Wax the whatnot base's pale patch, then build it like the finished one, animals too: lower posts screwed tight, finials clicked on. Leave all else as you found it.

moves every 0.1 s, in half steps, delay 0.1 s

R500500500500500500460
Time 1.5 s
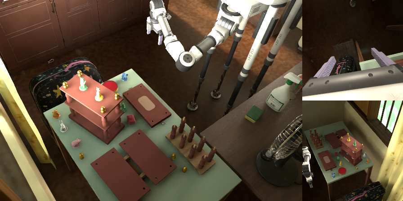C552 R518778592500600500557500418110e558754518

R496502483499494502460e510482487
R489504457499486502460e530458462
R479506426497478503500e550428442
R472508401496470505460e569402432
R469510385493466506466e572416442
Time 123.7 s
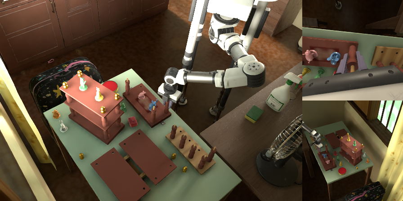C552 R536795475500600500577500436024e619706452

R500500500500616500500
R500500500500616500500e497494501
R500500500500618500500
R500500500500618500500e497492501
R500500500502616501500
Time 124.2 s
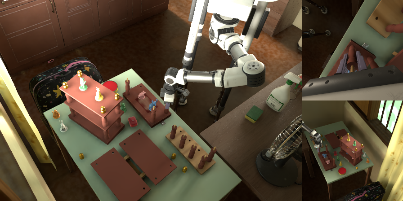C552 R536795475500600499480500402024e619705452

R500500500500616500500e500496500
R500500500500618500500
R500500500502618501500e502496501
R500500500502618501500
R500500500500618500500e497494501
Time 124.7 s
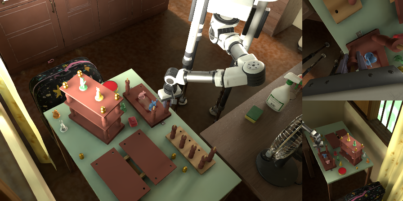C552 R536795475500600500402500482024e619704453

R499500502502616501500
R500500500502616501500e497498501
R500500500500618500500
R500500500500618500500e500498500
R500500500502614501510
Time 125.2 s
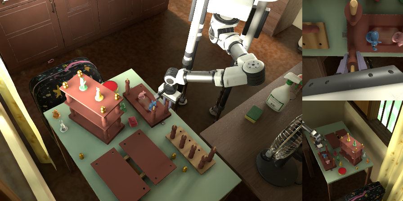C552 R536795475500600500429500571024e618703453

R500500500500602500509e500498500
R500500500500580500500
R500500500501518498500
R500500500500452500500e500498500
R500500500500410500500
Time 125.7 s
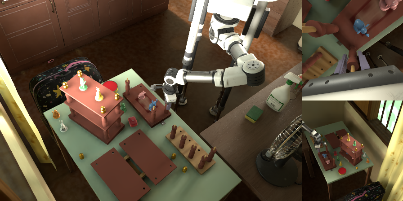C552 R536795475500600500477500597033e618704453

R500500500500390500500e504500500
R500500500500384500500
R500500500500382500500e497498501
R500500500500382500500
R500500500500384500500e500500500
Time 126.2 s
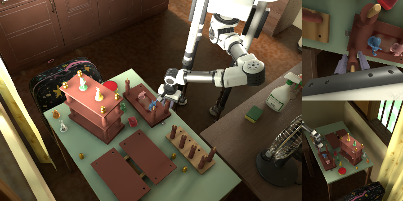C552 R536795475500600500405500532033e618704453

R500500500500384500500
R500500500500382500500e500500500
R500500500500382500500
R500500500501384498500e498500499
R500500500501384498500
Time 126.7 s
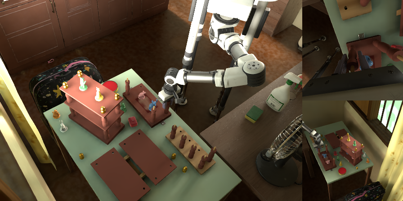C552 R536795475499600500427500432033e619704453

R500500500500382500500e500502500
R500500500500382500500
R502500501500384500500e497502501
R500500500500384500500
R500500500500382500500e500504500
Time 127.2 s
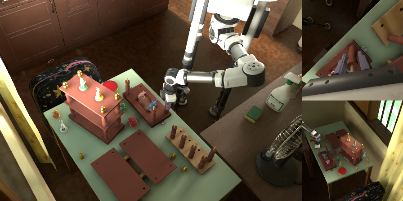C552 R536795475500600500525500403033e619705452

R500500500501382498500
R500500500501382498500e498502499
R500500500500384500500
R500500500500384500500e504502500
R500500500500382500500
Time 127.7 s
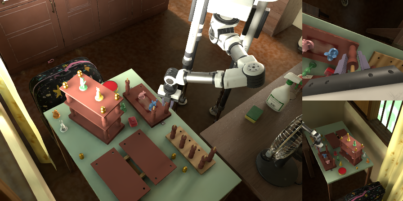C552 R536795475500600500597500476033e619706452

R500500500500384500467e500504500
R500500500500398500500
R500500500500416500500
R500500500500450500500
hold
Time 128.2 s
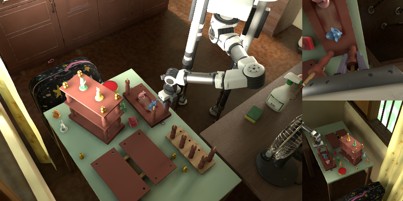C552 R536795475500600500579500562025e620708452

hold
hold
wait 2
R500500500500534500500e493490502
R500500500500568500500
R500500500500594500500e496494500
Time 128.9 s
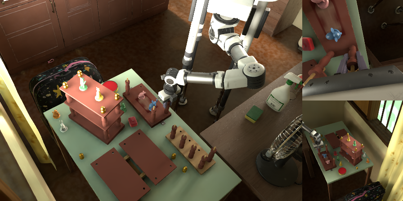C552 R536795475500600500586500551024e620708452

R500500500500608500500
R500500500500616500500e496494500
R500500500500618500500
R500500500500618500500e500492500
R500500500500618500500
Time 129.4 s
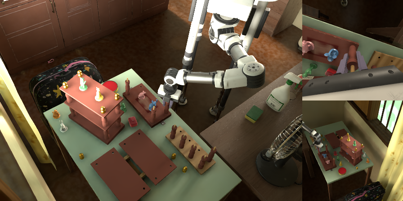C552 R536796475500600500583500445024e619706452

R500500500500616500500e500494500
R500500500500616500500e497492501
R500500500500618500500
R500500500502618501500e502494501
R500500500502618501500
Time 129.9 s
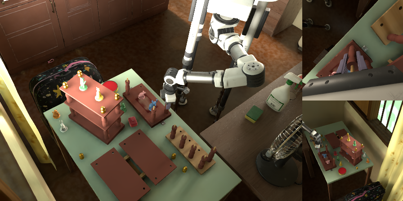C552 R536796475500600500501500400024e619705452

R500500500500618500500e500496500
R500500500502616501500e502494501
R500500500502616501500
R500500500502618501500e502496501
R500500500502618501500
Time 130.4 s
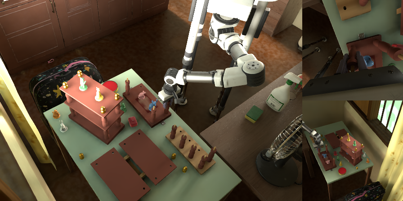C552 R536796475500600500413500451024e618704452

R500500500502616501500e497498501
R500500500502616501500
R500500500502618501500e497498501
R500500500502618501500
R500500500502618501500e497498501
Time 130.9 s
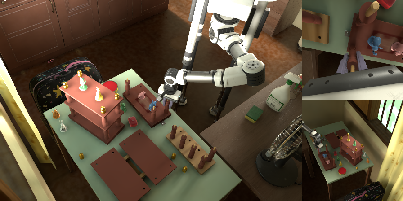C552 R536796475500600500416500554024e618703453

R500500500500614500510
R500500500501602498509e498498499
R500500500503580499500
R500500500500518500500
R500500500500452500500e500498500
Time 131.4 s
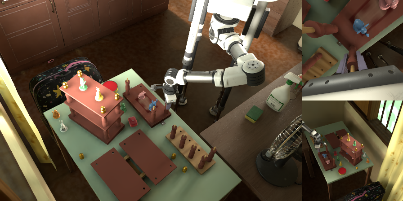C552 R536796475500600500483500598033e618704453

R500500500503408499500
R500500500501390498500e498500499
R500500500500384500500
R499500502500384500500e500500500
R499500502500384500500
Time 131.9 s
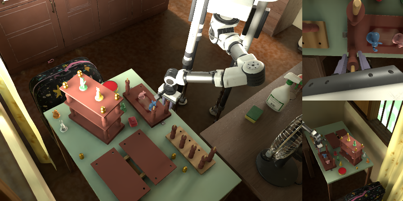C552 R536796475500600500414500551033e618704453

R500500500500382500500e497498501
R500500500500382500500
R500500500500384500500
R500500500500384500500e500504500
R501500498501382498500
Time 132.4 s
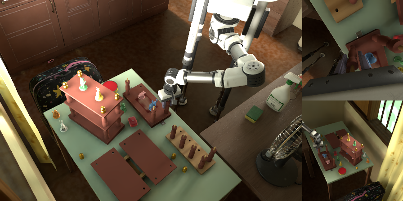C552 R536796475499600500414499449033e619705452

R500500500501382498500e498500499
R500500500500382500500
R502500501500384500500e497502501
R500500500500384500500
R500500500501382498500e498504499
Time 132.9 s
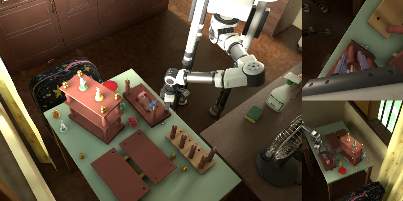C552 R536796475500600500504500400033e619705452

R500500500501382498500
R500500500500384500500e500504500
R500500500500384500500
R500500500500382500500e500504500
R500500500500382500500
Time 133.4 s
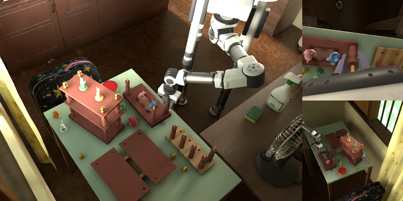C552 R536796475500600500590500456033e619707452

R500500500500384500500e500504500
R500500500500386500467
R500500500500396500500
R500500500500420500500e500502500
R500500500500484500500
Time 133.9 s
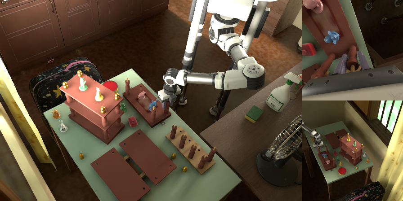C552 R536796475500600500582500557033e620709452

R500500500500548500500
R500500500500590500500e493496502
R500500500500610500500
R500500500500616500500e496494500
R500500500500618500500e496490500
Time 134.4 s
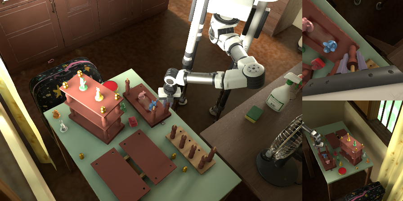C552 R536796475500600500599500485024e619708452

R500500500500618500500
R500500500500618500500e497494501
R500500500500616500500
R500500500500616500500e500492500
R500500500500618500500
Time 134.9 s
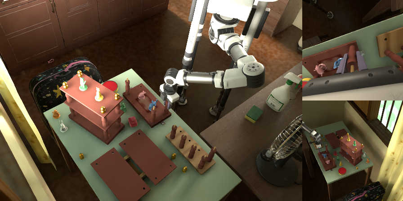C552 R536796475500600500543500410024e619706452

R500500500500618500500e500492500
R500500500500618500500
R500500500500618500500e497494501
R500500500502616501500
R500500500500616500500e497494501
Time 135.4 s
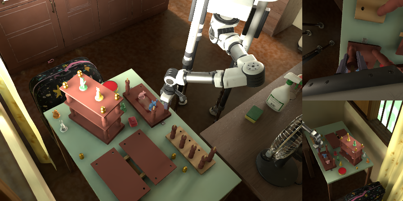C552 R536796475500600500441500419024e618705452

R500500500500618500500
R500500500502618501500e497496501
R500500500502618501500
R500500500502618501500e497494501
R499500502500618500500
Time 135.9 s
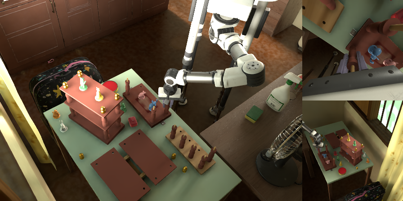C552 R536796475500600500401500513025e618704452

R499500502499620502500e497494501
R500500500500622500500
R498500499500618500500e498496499
R500500500502606501500
R502500501500586500500e497496501
